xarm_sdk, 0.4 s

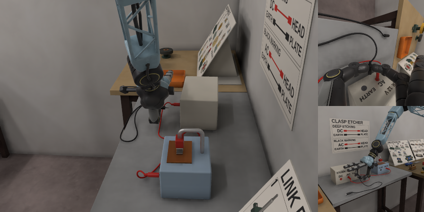R 633 281 52, 19 61 -77, 26 72 64, 4, tips 0 -17 158, 30 122 160, 0 10 160, -30 126 155. Camera 502 -650 547, 13 88 -46, 99 -17 -5
arm.set_servo_cartesian([632.9, 281.0, 52.3, 140.4, -1.3, 160.9])
arm.set_gripper_position(23)
arm.move_thumb(0.0, -17.1, 157.5)
arm.move_index(30.3, 121.6, 159.8)
arm.move_middle(0.0, 10.3, 159.9)
arm.move_ring(-30.3, 126.4, 155.4)

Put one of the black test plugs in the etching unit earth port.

arm.set_servo_cartesian([656.0, 260.5, 44.7, 140.1, -1.7, 160.4])
arm.set_gripper_position(0)
arm.move_thumb(0.0, -14.3, 156.4)
arm.move_index(30.3, 123.7, 158.3)
arm.move_middle(0.0, 5.3, 157.2)
arm.move_ring(-30.3, 125.7, 156.1)
